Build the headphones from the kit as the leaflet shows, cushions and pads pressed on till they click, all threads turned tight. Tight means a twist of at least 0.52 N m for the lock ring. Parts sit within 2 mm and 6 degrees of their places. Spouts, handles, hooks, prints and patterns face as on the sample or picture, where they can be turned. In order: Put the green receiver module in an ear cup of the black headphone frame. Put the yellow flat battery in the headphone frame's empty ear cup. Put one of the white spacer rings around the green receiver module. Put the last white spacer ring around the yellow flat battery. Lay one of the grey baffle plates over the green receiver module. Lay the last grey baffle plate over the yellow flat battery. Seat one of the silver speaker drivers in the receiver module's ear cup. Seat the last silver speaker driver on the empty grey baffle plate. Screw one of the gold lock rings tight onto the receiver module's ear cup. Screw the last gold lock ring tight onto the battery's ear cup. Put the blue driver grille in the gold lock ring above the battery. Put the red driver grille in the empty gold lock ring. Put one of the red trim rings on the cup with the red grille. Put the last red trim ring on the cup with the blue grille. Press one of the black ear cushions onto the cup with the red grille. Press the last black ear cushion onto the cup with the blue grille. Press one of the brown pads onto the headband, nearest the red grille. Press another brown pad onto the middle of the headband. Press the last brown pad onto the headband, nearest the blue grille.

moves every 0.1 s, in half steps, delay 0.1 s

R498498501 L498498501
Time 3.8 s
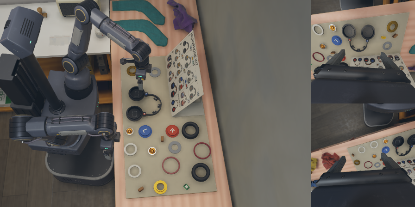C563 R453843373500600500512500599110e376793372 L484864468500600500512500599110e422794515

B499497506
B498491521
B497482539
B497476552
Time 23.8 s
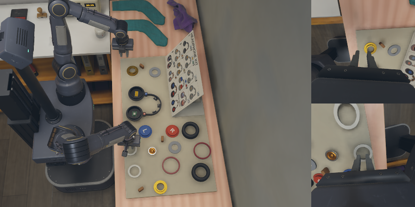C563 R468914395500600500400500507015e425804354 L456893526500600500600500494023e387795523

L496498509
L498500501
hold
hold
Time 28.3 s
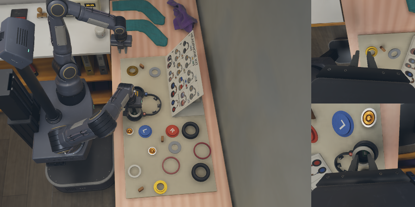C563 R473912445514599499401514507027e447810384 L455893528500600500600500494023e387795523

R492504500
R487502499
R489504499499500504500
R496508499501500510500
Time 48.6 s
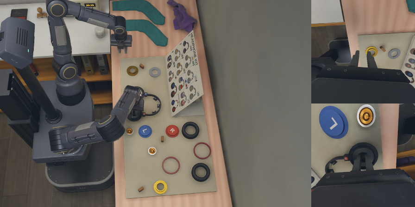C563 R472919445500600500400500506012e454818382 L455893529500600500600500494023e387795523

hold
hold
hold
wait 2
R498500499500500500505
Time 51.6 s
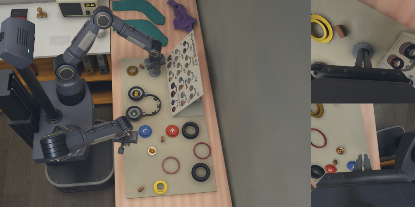C563 R466893391500600500400500506005e406797355 L500922514500600500593500538004e436820528

hold
hold
hold
hold
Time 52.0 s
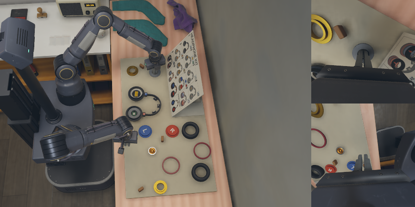C563 R466893391500600500400500506005e406797355 L500922514500600500593500538010e437820528

hold
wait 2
L490488488499500498500
L480478474501500496500
L465468450500500494500
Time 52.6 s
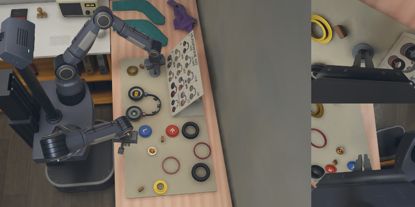C563 R466893391500600500400500506005e406797355 L499921512501600499593500538011e435817527

R498498499 L453466430500500494500
L443462414500500492500
L440460411499500490500
L437460408497500490500
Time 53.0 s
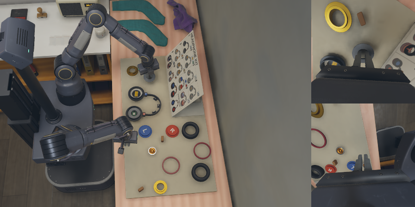C563 R466892391500600500400500506005e406797355 L489914497506600500592494538011e426807521

L440464413498500492500
L450474425498500494500
L458486439498500494500e484486486
L473510464
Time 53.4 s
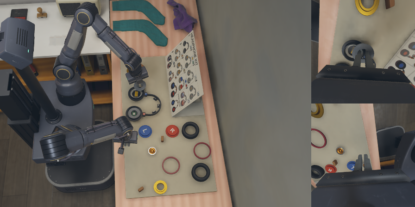C563 R466892391500600500400500506005e406797355 L477907480512599499592489538011e419801516

L487526483
L494522493
hold
hold
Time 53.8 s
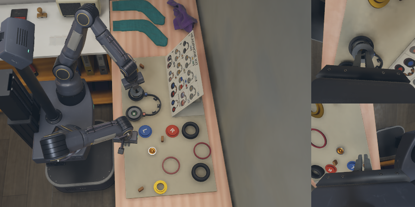C563 R466892391500600500400500506005e406797355 L475911476513599498592488538011e421802515

hold
hold
L500508500502500499500
L500516500
L498516501
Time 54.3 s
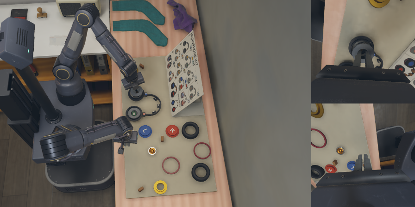C563 R466892391500600500400500506005e406797355 L475912476513599499592488538011e423802514

L496508501
L492504502
L488502501
L490504501501500504500
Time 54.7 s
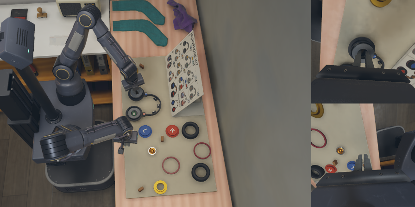C563 R466892391500600500400500506005e406797355 L474914476513599499592488538011e423802514

L494508500500500508500
L498512501500500516500
L500512500502500522500
L502514499
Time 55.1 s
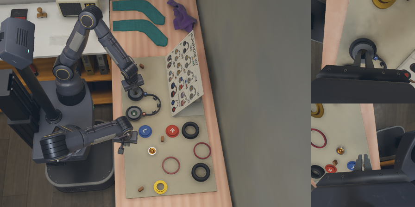C563 R466892391500600500400500506005e406797355 L473916476505600500592496538011e428806514

L502516499
L501512502500500500500
hold
hold
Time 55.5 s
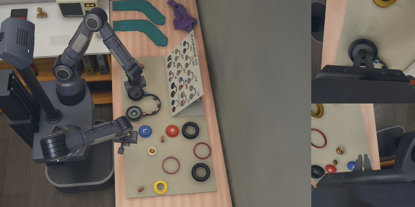C563 R466892391500600500400500506005e406797355 L474919476500600501593500538011e430807514

L500502500500500500496
hold
L500500500500500500496
hold
hold
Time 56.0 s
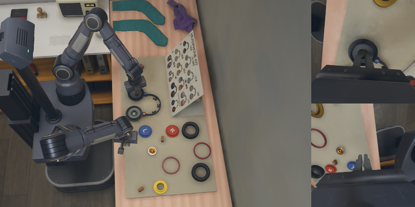C563 R466892391500600500400500506005e406797355 L474919476499600500593500538010e431807514

L498500501
R497500503500500500540 L498496501
R497512518500500500540 L498480501
R498526538500500500540 L497460505
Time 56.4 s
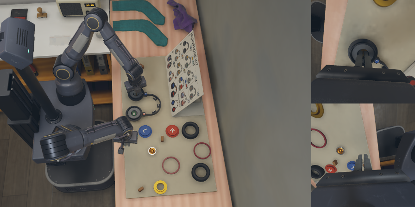C563 R466893391500600500400500507005e408797355 L474919476499600500593500538004e430807514

R499544563500500500540 L491442519
R498556582500500500540 L484438538
R496562590500500500537 L473448566
R496560588 L465462589
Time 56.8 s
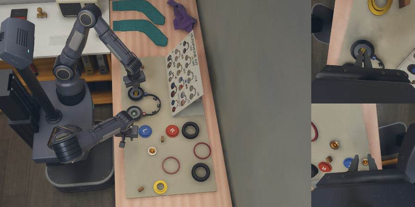C563 R466903406500600500400500506041e426804356 L472907482500600500593500538004e418801519

R497548571 L460468601
R498536552 L458468603
R499518525 L458468603
R498504507 L459468599
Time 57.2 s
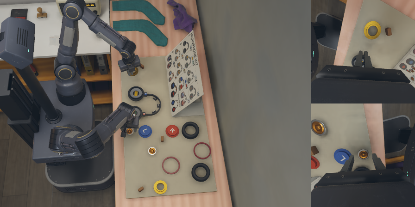C563 R466913419500600500400500506057e438808363 L464900503500600500593500538004e400797524

L461468598
L464470593
L471478573
L480484547500502500500
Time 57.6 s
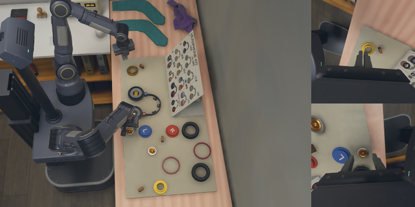C563 R466913420500600500400500507057e438808363 L457894524500600500593500538004e389795523

L489490526
hold
hold
hold
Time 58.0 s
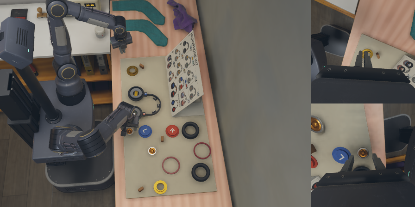C563 R466913420500600500400500507057e438808363 L455892528500600500593500537004e387795522

hold
hold
L499500498
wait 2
L498498499
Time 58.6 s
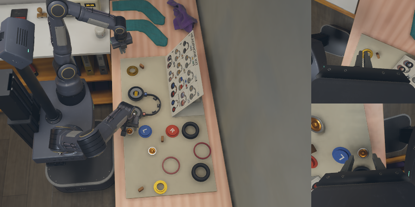C563 R466913420500600500400500507057e438808363 L455892528500600500593500537004e388795522

hold
R498502501
R498516501
R498530501
R498532499e523520502
R499528498
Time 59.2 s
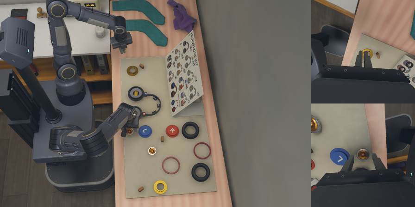C563 R466918420500600500400500507057e442811363 L455893528500600500593500537004e387795522

R499518498
R498508501
R498502501
hold
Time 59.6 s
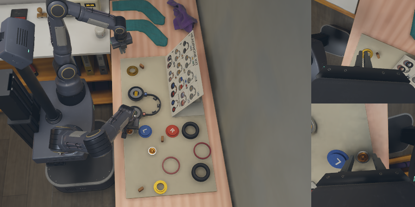C563 R466921420500600500400500507057e444812364 L455892528500600500593500537004e387795522

R500498500500502500482
hold
hold
R498500499
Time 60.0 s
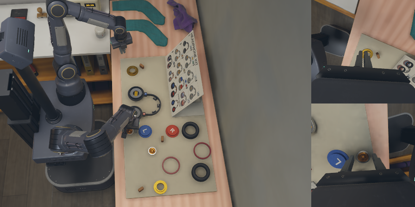C563 R466921420500600500400500507052e444812364 L455892528500600500593500537004e387795522

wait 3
R498500499500500500495
hold
hold
R498482499
R499462502
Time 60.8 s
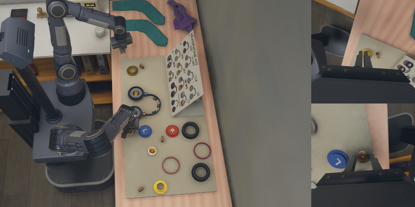C563 R466920420500600500400500507043e443812363 L455893528500600500593500537004e387795522

R502450516
R506450536
R514462565
R518480586
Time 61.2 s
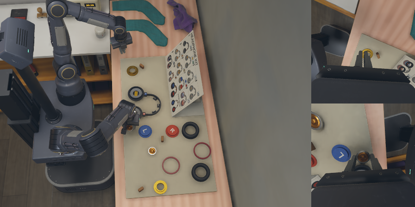C563 R467910425500600500400500507043e442810367 L455892528500600500593500537004e387795522

R517492589
R514494579
R509502554
R504510530
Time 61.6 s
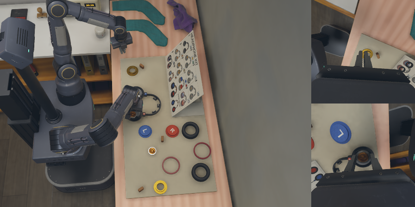C563 R471909443500600499400500507043e450813378 L455893528500600500593500537004e387795522

R501508512
hold
hold
hold
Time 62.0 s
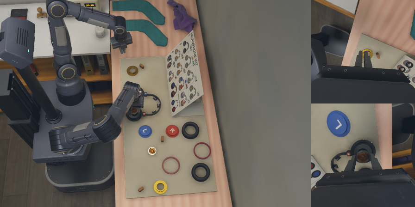C563 R472910446500600500400500507043e451814380 L455892528500600500593500537004e387795522

R499508498
R499518496
R497524497498498499500
R497522497e514514506
R498520499
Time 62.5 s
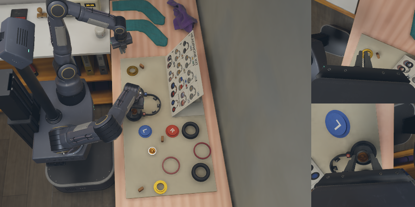C563 R472914445500600499400500507043e453816381 L455892528500600500593500537004e387795522

R498520499
R498512499
hold
hold
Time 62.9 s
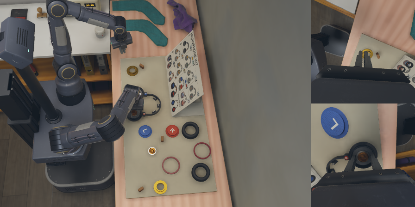C563 R472917445500600499400500507043e454817382 L455893528500600500593500537004e387795522

R499500498500500500510
R499500498500500500503
hold
hold
hold
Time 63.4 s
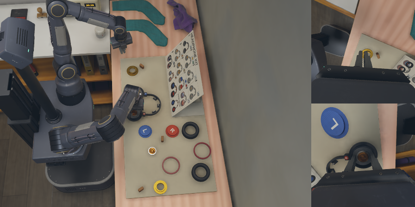C563 R472917445500600499400500507046e454818382 L455893528500600500593500537004e387795522

hold
hold
R498494499
R498488499
R498482499
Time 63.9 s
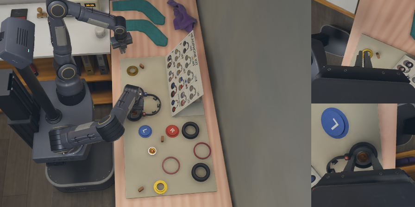C563 R472916445500600499400500507046e454817381 L455893528500600500593500537004e387795522

R499476498
R502468493
R506466484500500500511
R519478455
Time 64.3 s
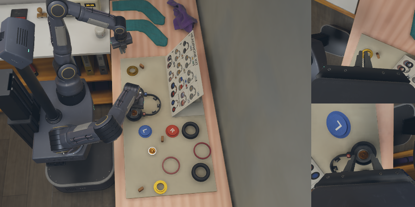C563 R472911444500600499400500506046e451815379 L455892528500600500593500537004e387795522

R535494426
R547504400
R553506387
R554508383502502499500e477508427
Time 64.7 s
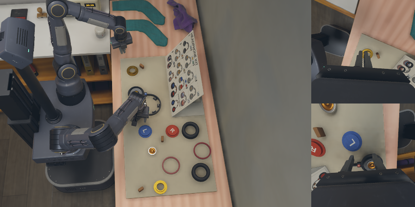C563 R481911425500600499400500506057e447814366 L455892528500600500593500537004e387795522

R556508380
R554506383
R552506390
R540504412
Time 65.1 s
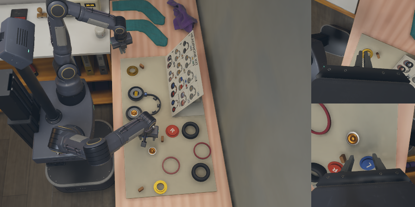C563 R493912400500600500400500507057e442816354 L455892528500600500593500537004e387795522

R528504436500500500500
R514500469
R504500491
hold
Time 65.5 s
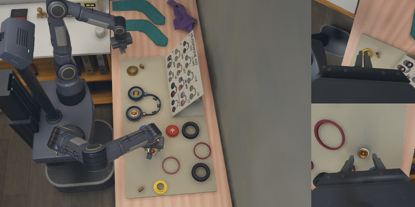C563 R497913392500600500400500507057e441817351 L455892528500600500593500537004e387795522

hold
hold
hold
R499498502
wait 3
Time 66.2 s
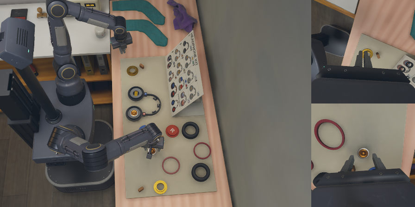C563 R497913392500600500400500507057e441817351 L455892528500600500593500537004e387795522

R498516501
R496530501
R496534501
R498528501
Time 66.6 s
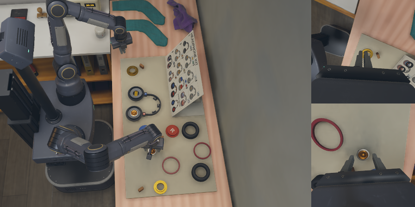C563 R497918392500600500400500507057e443819351 L455892528500600500593500537004e387795522

R498518501
R498508501
R500502500
hold
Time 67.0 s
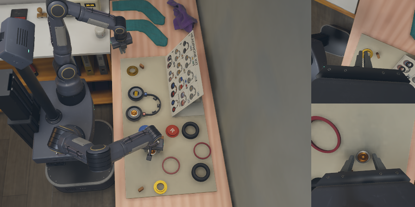C563 R497921392500600500400500507057e445820351 L455892528500600500593500537004e387795522

hold
R498498499500500500482
hold
hold
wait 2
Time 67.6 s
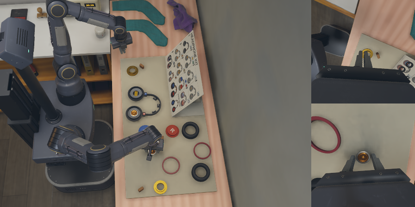C563 R497921392500600500400500507043e445820351 L455892528500600500593500537004e387795522

hold
hold
R498498501499500498495
hold
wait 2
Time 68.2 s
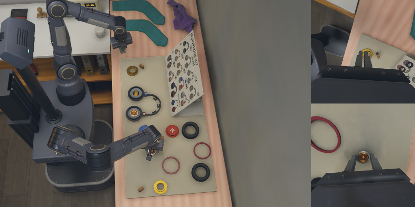C563 R497921392501600500400501507043e444820351 L455892528500600500593500537004e387795522

R499478502
R496458509e487488497
R488454532
R479468560
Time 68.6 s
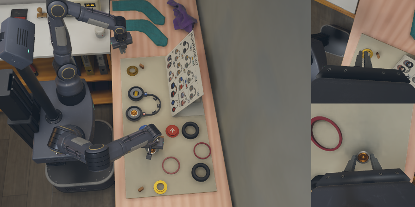C563 R496915394501600500400501507043e442818352 L455892528500600500593500537004e387795522

R472478591
R467486611
R465490618
R464490622
